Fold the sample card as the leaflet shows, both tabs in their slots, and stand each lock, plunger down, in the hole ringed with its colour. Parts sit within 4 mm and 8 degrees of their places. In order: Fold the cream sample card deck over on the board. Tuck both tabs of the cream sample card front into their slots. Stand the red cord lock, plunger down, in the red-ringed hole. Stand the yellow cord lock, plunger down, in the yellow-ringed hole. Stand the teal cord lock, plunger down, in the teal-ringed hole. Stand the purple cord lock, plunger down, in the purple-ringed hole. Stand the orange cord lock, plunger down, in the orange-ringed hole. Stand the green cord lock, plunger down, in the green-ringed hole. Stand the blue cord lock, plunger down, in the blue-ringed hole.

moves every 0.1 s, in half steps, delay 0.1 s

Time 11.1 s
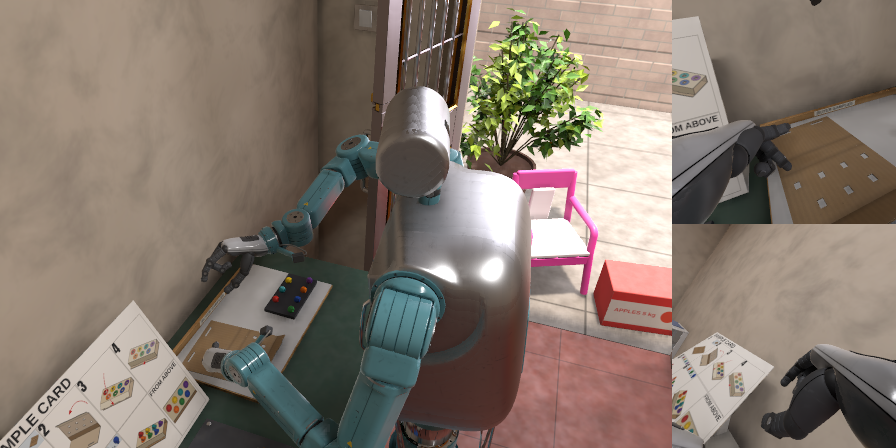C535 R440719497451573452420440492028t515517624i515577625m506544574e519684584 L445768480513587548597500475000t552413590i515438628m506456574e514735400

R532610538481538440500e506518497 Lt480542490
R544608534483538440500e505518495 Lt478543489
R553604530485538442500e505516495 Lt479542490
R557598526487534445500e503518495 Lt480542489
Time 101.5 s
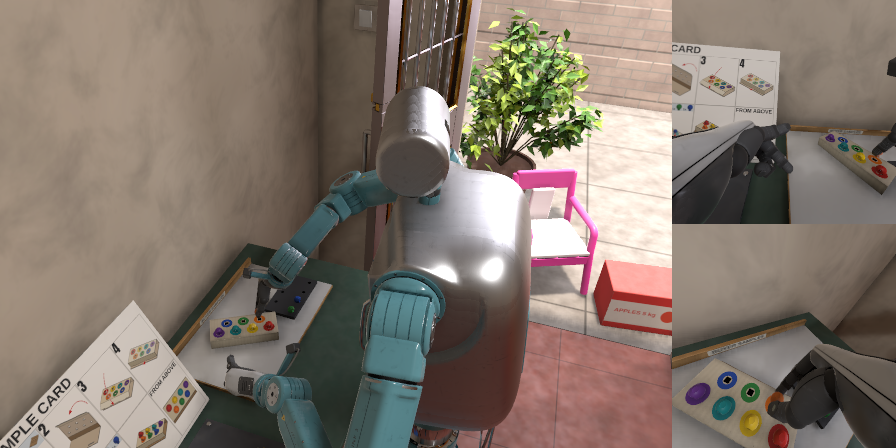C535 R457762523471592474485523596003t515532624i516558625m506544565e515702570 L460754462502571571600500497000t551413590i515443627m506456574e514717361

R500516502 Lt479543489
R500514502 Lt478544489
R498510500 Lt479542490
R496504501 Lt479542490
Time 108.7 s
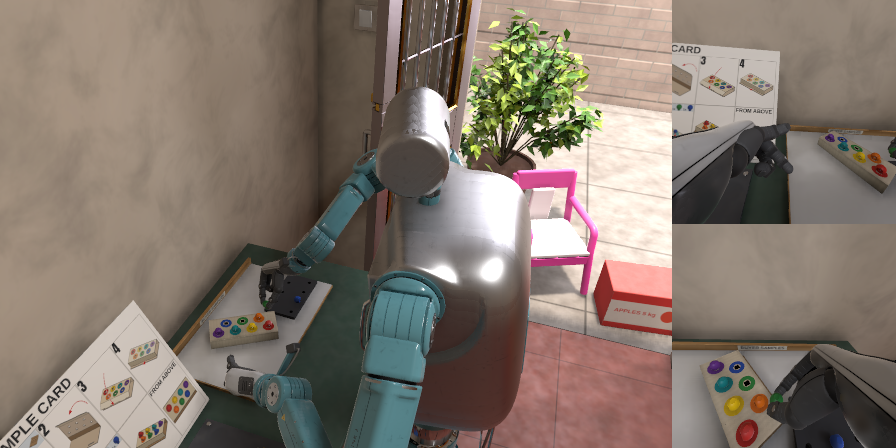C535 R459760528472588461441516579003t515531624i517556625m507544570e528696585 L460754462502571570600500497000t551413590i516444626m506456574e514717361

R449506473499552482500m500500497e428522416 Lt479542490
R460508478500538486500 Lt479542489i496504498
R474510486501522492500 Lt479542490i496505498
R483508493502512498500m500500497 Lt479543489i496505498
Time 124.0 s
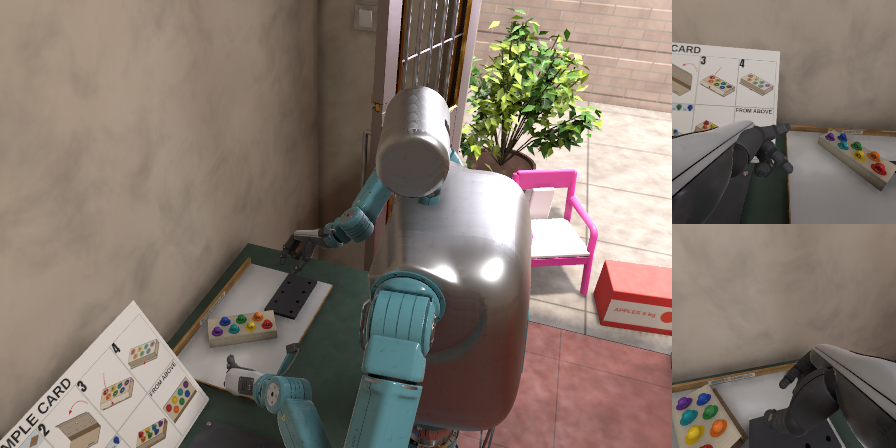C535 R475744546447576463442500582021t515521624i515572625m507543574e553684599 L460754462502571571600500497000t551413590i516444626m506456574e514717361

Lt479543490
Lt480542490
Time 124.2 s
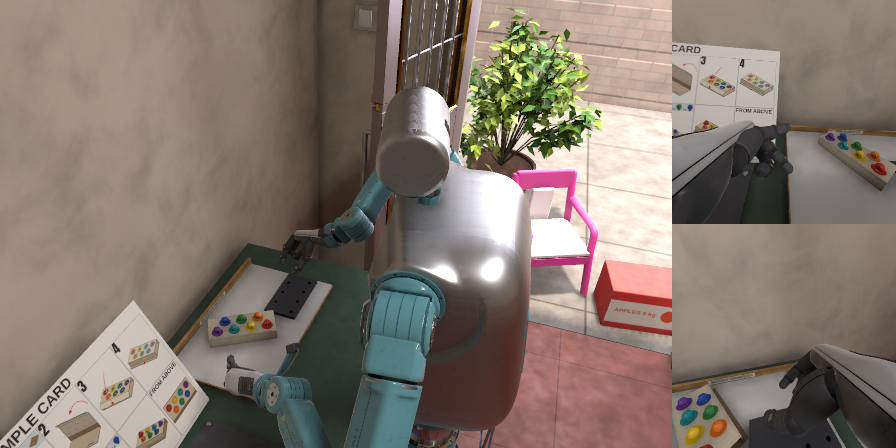C535 R475744546447576463442500582021t515521624i515572625m507543574e553684599 L460754462502571571600500497000t551413590i516444626m506456574e514717361

Lt478544489
Lt479542490
Lt480543489
Lt478544489
Lt478544489
Lt478544489
Lt480542490
Lt480543489
Lt478544489
Lt479543490
Lt480542490
Lt478544489
Lt479543490
Lt480543489
Lt478544489
Lt478544488
Lt480543489
Lt479542490
Lt480543489
Lt479543490
Lt479543489
Lt480542490
Lt478544489
Lt479543490
Lt480542490
Lt478544489
Lt478544488
Lt480543489
done
